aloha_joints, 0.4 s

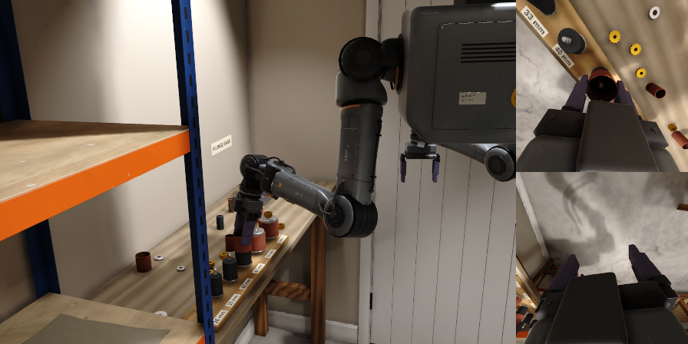R joints 30 -12 -31 74 21 -106 12, 535 8 180, 0 0 -100, 0 -100 0, 94. L joints -22 0 45 117 14 -99 64, 164 563 114, -12 21 -97, 86 50 0, 50. Torso joints 613. Base. Camera -1079 329 668, 95 14 -27, 13 -99 -4
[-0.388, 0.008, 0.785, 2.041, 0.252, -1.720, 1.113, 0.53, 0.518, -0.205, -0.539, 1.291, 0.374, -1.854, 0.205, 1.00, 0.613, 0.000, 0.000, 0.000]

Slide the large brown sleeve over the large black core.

[-0.376, -0.014, 0.771, 1.936, 0.258, -1.605, 1.110, 0.44, 0.517, -0.205, -0.539, 1.291, 0.374, -1.854, 0.205, 1.00, 0.613, 0.000, 0.000, 0.000]
